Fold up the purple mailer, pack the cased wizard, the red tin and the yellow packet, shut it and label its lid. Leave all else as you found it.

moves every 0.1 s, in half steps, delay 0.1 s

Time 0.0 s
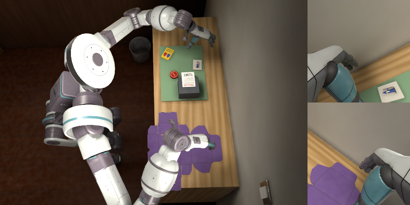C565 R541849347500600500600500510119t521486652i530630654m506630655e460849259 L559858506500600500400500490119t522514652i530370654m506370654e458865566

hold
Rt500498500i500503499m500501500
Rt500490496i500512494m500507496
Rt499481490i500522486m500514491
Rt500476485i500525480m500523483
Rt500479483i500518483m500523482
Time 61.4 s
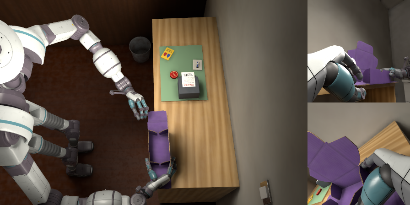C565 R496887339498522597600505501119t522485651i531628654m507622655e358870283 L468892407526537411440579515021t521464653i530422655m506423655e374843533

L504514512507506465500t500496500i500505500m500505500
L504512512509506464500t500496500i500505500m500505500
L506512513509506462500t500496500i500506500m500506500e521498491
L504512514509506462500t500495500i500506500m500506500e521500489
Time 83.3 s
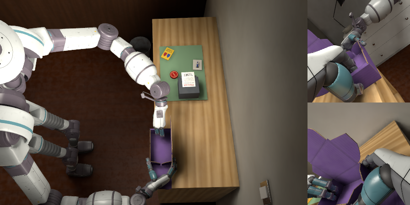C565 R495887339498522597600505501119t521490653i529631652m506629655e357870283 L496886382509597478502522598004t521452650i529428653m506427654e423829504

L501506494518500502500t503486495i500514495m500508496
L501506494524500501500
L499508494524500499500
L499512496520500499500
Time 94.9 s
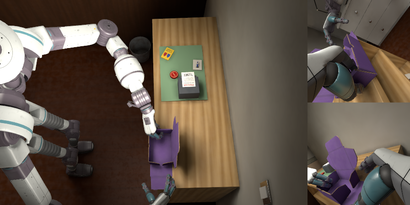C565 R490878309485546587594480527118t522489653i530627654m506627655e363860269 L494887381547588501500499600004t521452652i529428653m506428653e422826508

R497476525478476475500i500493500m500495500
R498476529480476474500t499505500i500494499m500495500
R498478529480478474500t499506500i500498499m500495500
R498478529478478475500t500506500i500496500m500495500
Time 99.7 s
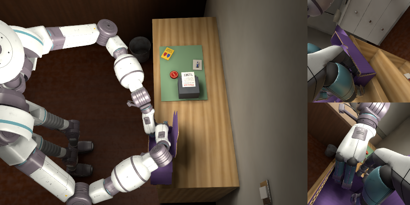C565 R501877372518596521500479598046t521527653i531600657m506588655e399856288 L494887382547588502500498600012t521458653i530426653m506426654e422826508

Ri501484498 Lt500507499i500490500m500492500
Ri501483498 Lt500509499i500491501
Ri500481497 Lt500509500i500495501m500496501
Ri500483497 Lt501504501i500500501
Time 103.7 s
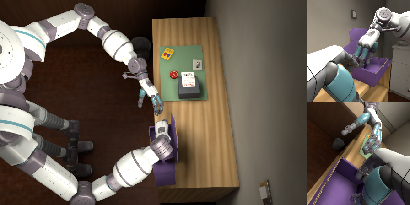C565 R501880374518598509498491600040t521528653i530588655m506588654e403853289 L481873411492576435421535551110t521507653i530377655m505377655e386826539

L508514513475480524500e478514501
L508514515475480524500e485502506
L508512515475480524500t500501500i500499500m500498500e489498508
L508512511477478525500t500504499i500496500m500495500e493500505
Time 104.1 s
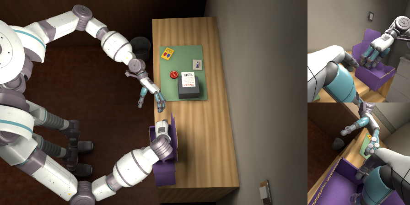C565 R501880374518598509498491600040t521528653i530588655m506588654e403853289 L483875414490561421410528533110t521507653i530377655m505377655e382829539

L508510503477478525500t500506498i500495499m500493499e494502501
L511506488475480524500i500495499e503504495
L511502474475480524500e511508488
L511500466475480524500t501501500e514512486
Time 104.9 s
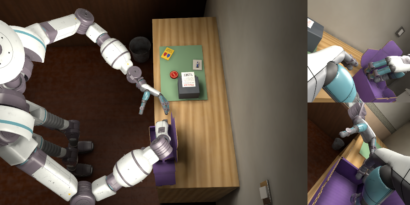C565 R502880374518598509498491600040t521528653i530588655m506588654e403853289 L488875405500528404400500500119t522514652i530370653m505370654e384833536

L504498485
L502500500498498502500
hold
L500500500
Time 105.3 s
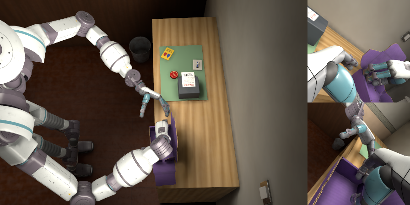C565 R501880374518598509498492600040t521528653i530588655m506588654e403853289 L489874402503523403400494495119t522514652i530370653m505370654e384836534

hold
hold
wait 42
L502500502
L504498501500498498500
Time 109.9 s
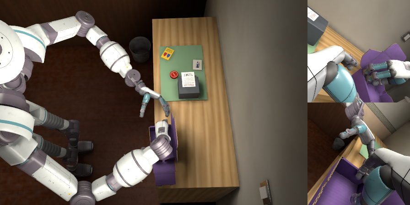C565 R501880374518598509498492600040t521528653i530588655m506588654e403853289 L489874402503523403400494495119t522514652i530370653m505370654e384836534

L506498499
L508498499500496498500
L514496500500494498500
L516498500499492496500e490522487
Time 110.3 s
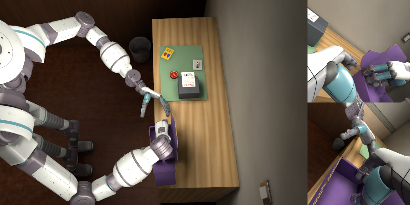C565 R501880374518598509498492600040t521528653i530588655m506588654e403853289 L490874402505523403400495494119t522513652i530370653m505370654e384837533

L516498500499492496500e488528484
L516500502500492498500e486530484
L519502503502492498500e486528484
L519504503502490500500e485528480
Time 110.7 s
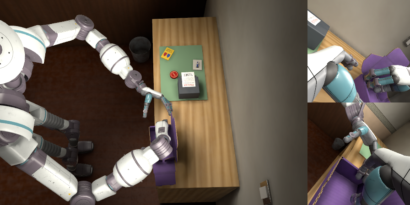C565 R501880374518598509498491600040t521528653i530588655m506588654e403853289 L494873403511522403401497488119t522513652i530370653m505370654e382841530

L519506505502490500500e483530478
L517510508502490502500e481532478
L513516506504492501500e479536477
L511516507505494503500e476536475
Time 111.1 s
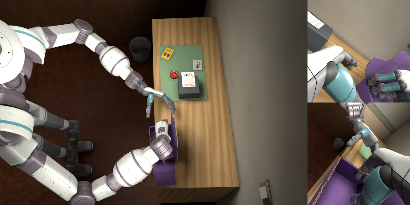C565 R501880374518598509498492600040t521528653i530588655m506588654e403853289 L498875404517524404402497482119t522513652i530370653m505370654e379847527

L509516507503496504500e476534475
L503518506503496504500e474534475
L499518506503498504500e472534476
L496518503503500504500e470534474
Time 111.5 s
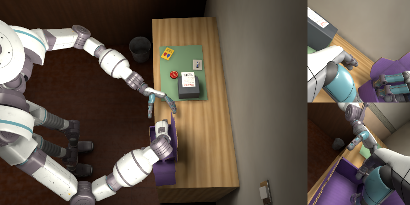C565 R501880374518598509498491600040t521528653i530588655m506588654e403853289 L500878405519526405402495479119t522513652i530370653m505370654e375853522

L494516503503502504500e470532474
L490514503501504504500e470530474
L488512504498504502500e471528478
L486510504498506500500e473526478
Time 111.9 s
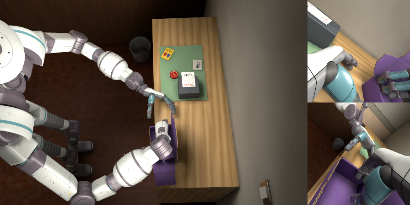C565 R501880374518598509498492600040t521528653i530588655m506588654e403853289 L498882406517528406402493480119t522513652i530370653m505370654e369859517

L486508504498506500500e473524480
L486504504498506498500e475522481
L486504502496504499500e477518483
L488502504496504499500e480516485
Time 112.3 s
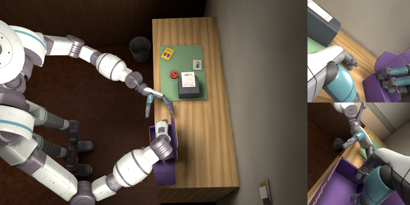C565 R501880374518598509498491600040t521528653i530588655m506588654e403853289 L495883407513527405402492484119t522513652i530370653m505370654e364864513

L491498505495504497500e482512486
L490500503497504496500e484512488
L492498503497504496500e489508491
L494498503498502498500e493506495
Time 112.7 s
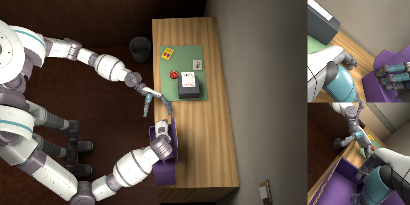C565 R501880374518598509498491600040t521528653i530588655m506588654e403853289 L493883408511524404401494487119t522513652i530370653m505370654e360867510

Le495504497
hold
hold
hold
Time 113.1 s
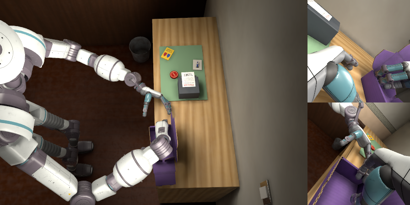C565 R501880374518598509498492600040t521528653i530588655m506588654e403853289 L492883408511523403401495488119t522513652i530370653m505370654e358868509

hold
hold
hold
hold
L498500500
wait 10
Lt500503499i500497499m500499500
Lt499512495i500487494m500491496
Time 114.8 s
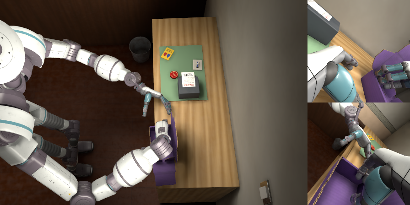C565 R501880374518598509498492600040t521528653i530588655m506588654e403853289 L492883408511523403401495488119t522514652i530370653m505370654e358868510

Lt500522487i500480488m500486491
Lt499524484i500477482m500476483
Lt499518485i500482483m500477482
Lt500510489i500489488m500485487
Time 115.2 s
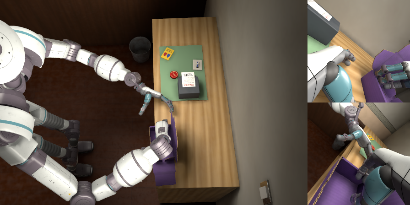C565 R501880374518598509498492600040t521528653i530588655m506588654e403853289 L492883408511523403401495488119t521537638i530348639m505350641e358868510

Li500495494
hold
Lt501499500i500502501m501502501
R498490500501496506500 L505500489i500500501m501500500
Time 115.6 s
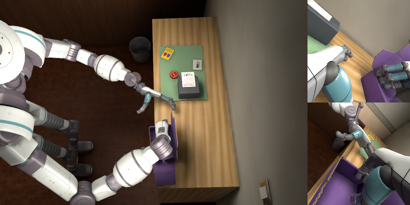C565 R501880374518598509498492600040t521528653i530588655m506588654e403853289 L492883408511523403401495488119t521544630i530341631m505340632e358868510

R494476501499490510500 L509500477t500497502i500502501m500501500
R492468503500488512500 L512500468i500501502m500502503
R493472507500490512500 L509500466t500495505i500505505m500506506
R495484519499494508500 L508502467t500496506
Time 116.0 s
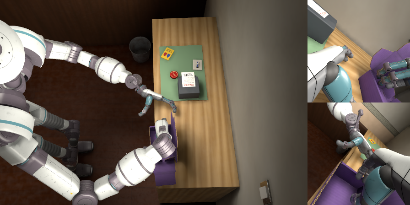C565 R500875374511599509493491599040t521528653i530588655m506588654e407851290 L494883403511523403401495488119t521541632i530343633m506342634e360869507

R496490529 L510500468t500495506i500506505m500506505
R497498525 L510500468t500496504i500506505m500505504
L512500468500500500500t500495503i500506505m500505504
R500500502 L511502460t500492504i500505504m500505504
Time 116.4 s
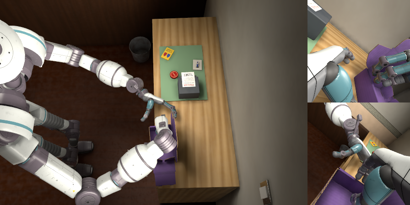C565 R499874379508599509491492599040t521528653i530588655m506588654e410850293 L496883397510523403401495488119t521535639i530350640m506350641e363871502

L510506452t500491505i500505504m500505504
L506510445i500505504m500505504
L506510441t500496503i500505504m500505504
L504508457t500502500i500501501m500501500
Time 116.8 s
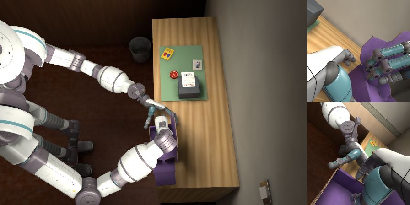C565 R499874379508599509491492599040t521528653i530588655m506588654e410850293 L498884387510523403401494488119t521525645i530356645m506356646e366874494

L501504480t500502499i500505502m500503501
Lt500504497i500502501m500501501
Lt500499500i500502502m500502503
Lt500495503i500504503m500505504
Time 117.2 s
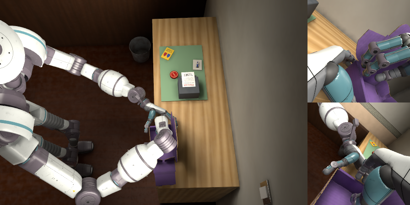C565 R499874379508599509491492599040t521528653i530588655m506588654e410850293 L498885383510523403401494488119t521528644i529360647m506358647e366876489

Lt500491506i500508505m500508505
Lt500489506i500510505m500511505
Lt500491505i500511505m500511504
Lt501501499i500501500m500511502
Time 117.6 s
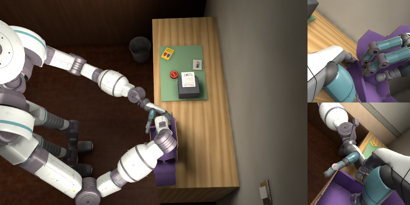C565 R499874379508599509491492599040t521528653i530588655m506588654e410850293 L498885383510523403401494488119t521519649i530367652m506368653e366876489

Lt501494501i500504501m500498499
Lt501486503i500508502m500497499
Lt500481505i500510503m500499500
Lt500486503i500510503m500503500
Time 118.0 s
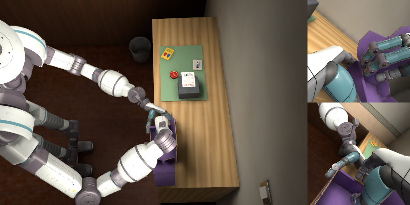C565 R499874379508599509491492599040t521528653i530588655m506588654e410850293 L498885383510523403401494488119t521514650i530369652m506370653e366876489

Li500510503
Lt500488503i500513504m500504501
hold
Li499513504
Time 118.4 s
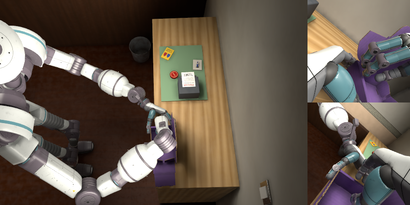C565 R499874379508599509491492599040t521528653i530588655m506588654e410850293 L498885383510523403401494488119t521513651i530369653m506372654e366876489

hold
R500508500
R500518500
R500526500
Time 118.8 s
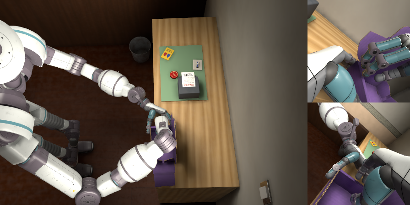C565 R499875379508599509491492599040t521528653i530588655m506588654e410850293 L498885383511523403401495488119t521514651i530369653m506372654e366876489

R500526500
R500528500 Lt501486503i499512503m500502500
R500534498
R500534498
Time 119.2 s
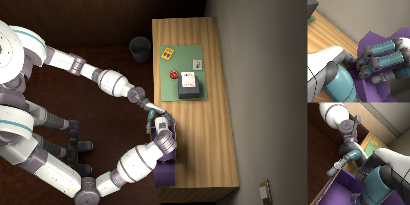C565 R499878379509599510491490599041t521528653i530590655m506588654e409851293 L498885383511523403401495488119t520513651i530368652m506371654e366876489

R501522496 Lt501489503i500514505m500505501
hold
Ri500497499m500498500
Ri500497499m500499500
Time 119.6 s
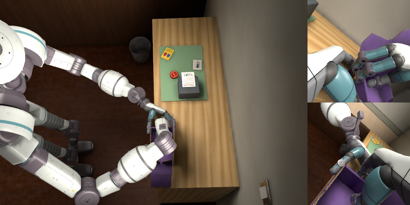C565 R499882379508599509491491599041t521528653i530589655m506589654e408852294 L498885383511523403401495488119t521513651i530371654m506371655e366876489

hold
Lt500486503i499509503m500503500
hold
R500498500
hold
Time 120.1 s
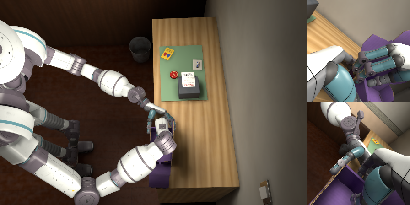C565 R499882379508599509491492599040t521528653i530588654m506588654e408852294 L498885383511523403401495488119t522512652i530371654m506371654e366876489

hold
Lt499489502i500511503m500505501
hold
R500500502t500503500i500501500m500497500 Lt499487503i500512503m500506501
R499502504498504500500i500499500m500499500 Lt499487503
R499504508498508500500t500508498i500495499m500498499
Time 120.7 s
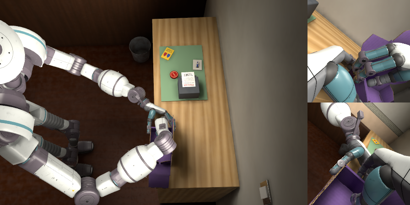C565 R499881379508599509492492599038t521529653i530589654m506587654e408852294 L498885383511523403401495488119t521512652i530371654m506371655e366876489

R499504510496510501500t501514497i500490499m500496499 Lt500485503i499511503
R497504510496510501500t500499500i500501500m500499500
R497504510496510501500t500498502i500501501m500497501
R497506510498510500500t499499502i500504501m500495501
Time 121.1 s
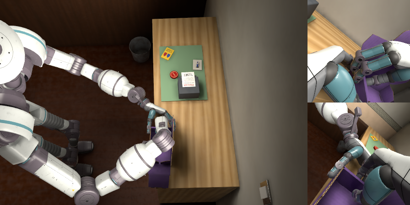C565 R499882381508599506499494600028t522536652i530584654m506584654e407853294 L498885383511523403401495488119t521512652i530371654m506371655e366876489

R499504510498510498500t500507500m500491500
R499506508496508499500t500505500m500495500
Rt500505500m500495500
R498504502500502500500t500503500m500495500 Lt501492502i500507502m500504500
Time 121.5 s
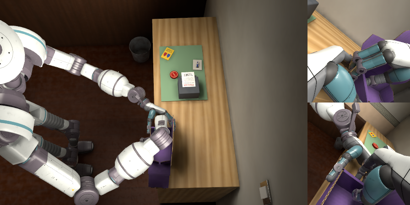C565 R499883383509600503505497600022t522539653i530586655m506577655e406854295 L498885383511523403401495488119t521512652i530371654m506371655e366876489

Rt500504500m500495500 Lt500499500i500501500m500501500
Rt500504500m500495500 Lt500501500i500499500m500499500
Rt500504500m500495500
Rt500504500m500500499 Lt500501500i500499499m500499499
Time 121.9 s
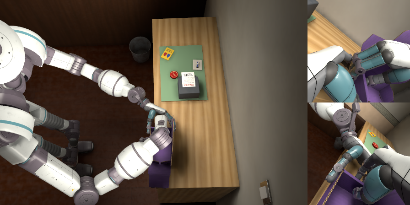C565 R498884383509600503505496600015t522543653i530586655m506572655e406855295 L498885383510523403401495488119t521514651i530369653m507370655e366876489

R500502500t500505498i500496499m500498498 Li500499499m500499499
Rt501512496i500492498m500495497 L502500498500504500500t500503499i500496497m500496497
Rt502517494i500488497m500492497 L505500489500510500500t501508497i500491495m500492496
L508500485500516500500t501510495i500490494m499491494e552470529
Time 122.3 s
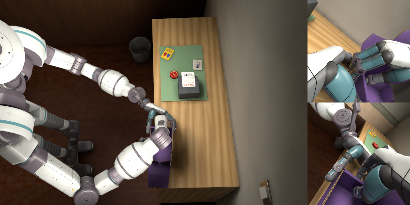C565 R498884383509600503505496600009t522547652i530580653m506572655e406855295 L498885382509523403401495490119t521516651i530367651m507367652e367876489

Rt501513495m501491497 L508502483500520500500t501509495m499494497e556470525
Ri500495499 L508500487500518500500i500498499m500498499e546476514
R500500500t500513495m501491496 Li500501501m500501501e525488505
L501498496t500499500i500503502m500502501
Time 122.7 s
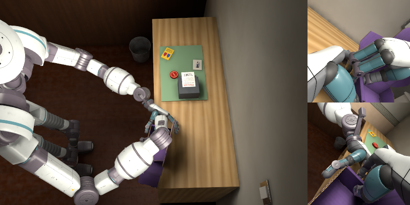C565 R499884383509600503505496600004t523548652i530576652m506570654e406854295 L499885379497523403400495502119t521527645i530359647m506359649e377871494

Lt500497501i500503502m500502501
Lt500498500m500502501
Li500505503m500505503
L502500500i500508504m500508504
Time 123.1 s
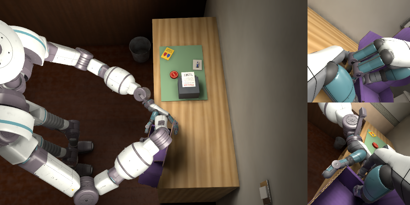C565 R499884383509599503505496600004t523548652i530576653m506570654e406854295 L499885379497523403400495502119t522526645i530362649m506362650e378870494

Li500510505m500511504
Li500510504m500511502
Lt499499501i500499500m500498500
Lt499495502i500500499m500496499
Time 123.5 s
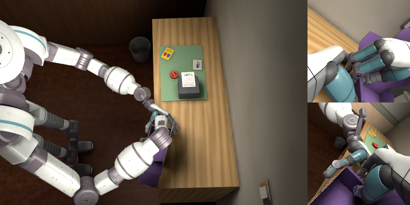C565 R499884383509600503505496600004t523548652i530576653m506570654e406854295 L499885379497523403400495502119t522525645i530371653m506374654e378870494

Lt500494502
Lt501496502
hold
hold
Lt500498500
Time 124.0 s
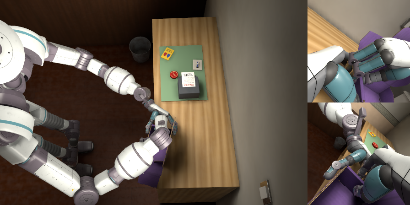C565 R499884383509599503505496600004t523548652i530576653m506570654e406854295 L499885379497523403400495502119t521521646i530370652m506369653e378870494

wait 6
Rt499513496m500492497 L501498504t497499501m500499500
L501498510t503503499i500494497m500494497
L502496514t501506497i500487493m500488493
Rt499514495i500494498m501491496 L502496516t503508496i500485492m500488493
R498500500500494500500 L502496516t499506497i500490494m500490494
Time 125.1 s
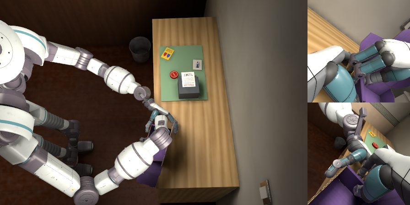C565 R498884383509600503505496600004t523549652i530576653m505570655e406854295 L499884381497523403400495502119t523524645i530364649m506363650e377870495

R498500500500488500500 L500498514t499503498
R498500500500484500500
R498500500500484502500
R498498500500484502500 L500500500
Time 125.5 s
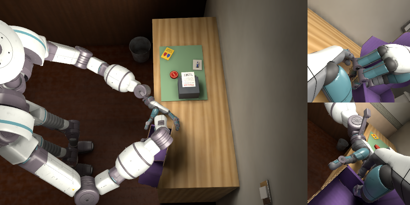C565 R498884383509599504498496600004t523549652i530576653m506570655e407854295 L499884383497523403400495502119t522530642i530354643m506354644e377869497

R500498500498484500500
R500500498500484500500
R498500498500486500500
R496500499500486500500
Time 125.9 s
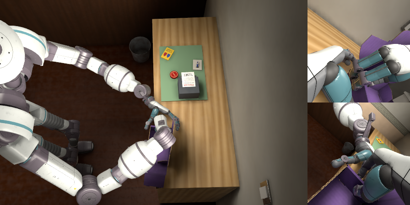C565 R498883383508600505487496599004t523549652i530576653m506570655e410852296 L499884383497523403400495502119t522530642i530354643m506353644e377869497

R498500500500486500500
R500500500500490500500t498514495
hold
hold
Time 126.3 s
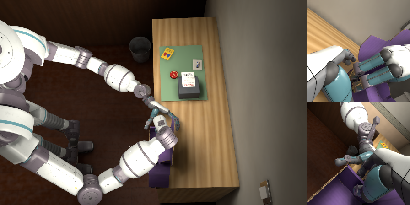C565 R497884382508600506478496598004t523549652i530576653m506570655e411851297 L499884383497523403400495502119t522530642i530354643m506353644e377869497

R500504500 L498502498t500498501i500502501m500502501
R500508500 L495502497500498500500m500501500
R500512500 L495504497t500493503i500505502m500503501
R500514500 L495504497500498500500t500498502i500502502m500503502
